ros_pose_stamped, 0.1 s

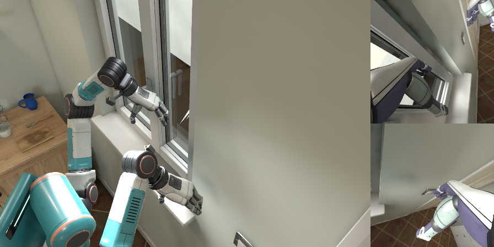R 449 64 1388, 0 0 -100, 100 0 0, 93, tips 15 -10 122, 21 103 119, 4 105 123, -13 105 119, -28 101 98. L 313 327 1454, 0 0 -100, -100 0 0, 93, tips 15 10 122, 21 -103 119, 4 -105 123, -13 -106 119, -28 -101 98. Camera 496 -427 2222, -5 70 -71, 100 9 1
right_pose: {position: {x: 0.4488, y: 0.0644, z: 1.3885}, orientation: {x: -0.708, y: -0.707, z: -0.001, w: 0.001}}
right_gripper: {position: 0.0931}
right_thumb: {thumb_x: 0.0148, thumb_y: -0.0097, thumb_z: 0.1220}
right_index: {index_x: 0.0213, index_y: 0.1034, index_z: 0.1191}
right_middle: {middle_x: 0.0039, middle_y: 0.1051, middle_z: 0.1229}
right_ring: {ring_x: -0.0126, ring_y: 0.1054, ring_z: 0.1195}
right_little: {little_x: -0.0284, little_y: 0.1015, little_z: 0.0984}
left_pose: {position: {x: 0.3134, y: 0.3274, z: 1.4537}, orientation: {x: 0.707, y: -0.707, z: 0.001, w: 0.000}}
left_gripper: {position: 0.0931}
left_thumb: {thumb_x: 0.0150, thumb_y: 0.0097, thumb_z: 0.1220}
left_index: {index_x: 0.0213, index_y: -0.1034, index_z: 0.1191}
left_middle: {middle_x: 0.0040, middle_y: -0.1049, middle_z: 0.1229}
left_ring: {ring_x: -0.0126, ring_y: -0.1056, ring_z: 0.1194}
left_little: {little_x: -0.0284, little_y: -0.1015, little_z: 0.0984}

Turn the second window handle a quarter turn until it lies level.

right_pose: {position: {x: 0.4478, y: 0.0645, z: 1.3760}, orientation: {x: -0.708, y: -0.707, z: 0.000, w: 0.001}}
left_pose: {position: {x: 0.3125, y: 0.3275, z: 1.4413}, orientation: {x: 0.707, y: -0.707, z: 0.000, w: 0.000}}
